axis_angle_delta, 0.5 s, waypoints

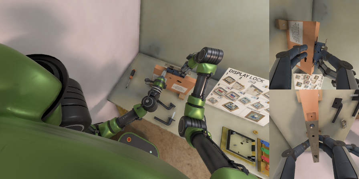R 639 -34 242, -4 30 -95, -100 -1 4, 7, tips 0 -12 144, 12 12 146, -12 12 146. L 543 57 241, 88 0 -47, 47 0 88, 36, tips 0 27 146, 12 -26 147, -12 -26 147. Base. Camera 92 30 825, 43 22 -88, 46 -89 0

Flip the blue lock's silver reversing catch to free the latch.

right position: 0.0 0.0 -1.1; rotation: 0.50 -0.87 -0.04 0.5; gripper: 0.0; thumb: 0.0 2.5 -1.3; index: 0.0 -2.6 -1.4; middle: 0.0 -2.7 -1.6
left position: 4.1 -0.7 0.1; gripper: 3.6; thumb: 0.0 0.0 0.1; index: 0.0 0.0 0.0; middle: 0.0 0.0 0.0
base: 0.0 0.0 0.0
